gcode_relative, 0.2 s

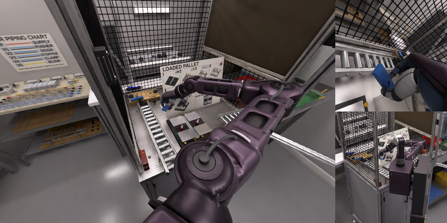R 330 -470 114, 14 1 -99, 99 9 14, 11, tips 13 22 104, 13 53 105, 5 38 53, -8 35 47, -18 35 43. Base. Head -60 43. Camera 95 -75 513, 36 -63 -68, -87 -50 0

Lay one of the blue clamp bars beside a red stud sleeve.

G91 G1 X-2.1 Y-0.4 Z0.5 A0.1 B-0.1 C0.0 S0.0
M100 (base) -22.2 -9.0 -5.4
